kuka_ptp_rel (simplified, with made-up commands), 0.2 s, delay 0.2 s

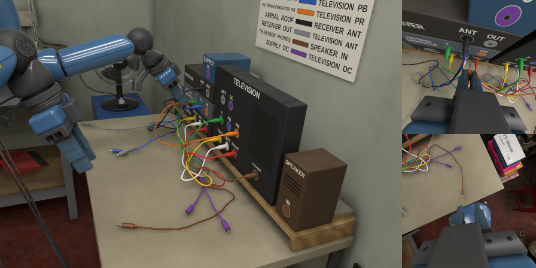R joints -50 -36 141 -23 -94 61, 257 -139 980, 41 -11 -91, -26 -96 0, 27. L joints -1 2 103 -1 -70 1, 577 210 953, 58 0 -82, 0 -100 0, 11. Torso joints 785. Base. Camera 236 -730 1308, 36 83 -43, 92 -38 5

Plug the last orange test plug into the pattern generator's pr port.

R: PTP_REL {A1 0.41, A2 0.17, A3 -0.11, A4 0.13, A5 0.04, A6 -0.40}
L: PTP_REL {A1 0.00, A2 0.24, A3 -0.33, A4 0.00, A5 0.01, A6 0.00}
L: GRIP(0.0)
